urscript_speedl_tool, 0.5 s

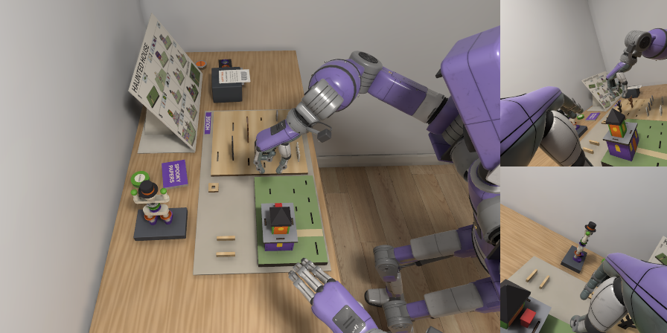R 51 696 545, -1 99 -15, -100 -1 0, 15, tips 15 25 124, 15 67 125, 6 43 74, -10 40 66. L 141 656 231, -10 82 57, 68 47 -56, 96, tips 15 12 123, 21 -106 124, 4 -106 125, -13 -107 122. Base. Camera 887, 0 78 62, 100 0 0

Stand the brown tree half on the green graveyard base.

speedl(in_tool([-0.223, 0.047, 0.018, -0.05, -0.14, 0.08]), a=5) # right
rq_move(249) # right
set_thumb([0.000, 0.015, -0.002]) # right
set_index([0.002, -0.011, -0.001]) # right
set_middle([0.000, 0.000, 0.000]) # right
set_ring([0.000, 0.000, -0.002]) # right
speedl(in_tool([0.000, 0.000, 0.000, 0.00, 0.00, 0.00]), a=5) # left
rq_move(0) # left
set_thumb([0.000, 0.000, 0.000]) # left
set_index([0.000, 0.000, 0.000]) # left
set_middle([0.000, 0.000, 0.000]) # left
set_ring([0.000, 0.000, 0.000]) # left
set_base([0.000, 0.000, 0.000])
